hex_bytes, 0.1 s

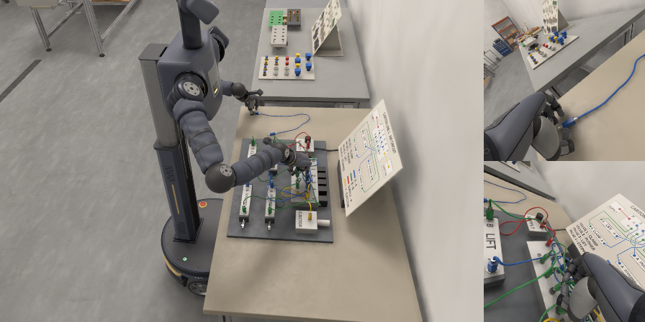R 182 1158 1232, 5 100 6, 82 -7 57, 0, tips 18 37 106, 19 55 107, 6 46 63, -10 43 56, -22 42 51. L 18 1238 1793, 17 98 -6, -31 -1 -95, 13, tips 17 -28 106, 17 -67 108, 6 -44 74, -10 -40 66, -21 -39 60. Base. Camera 1250, -3 66 75, 100 4 0

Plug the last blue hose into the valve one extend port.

8007FE825800800800FFF8008008008008008008008008008008008008008008007F27FF835800800800DD8800800800800800800800800800800800800800800800800800800
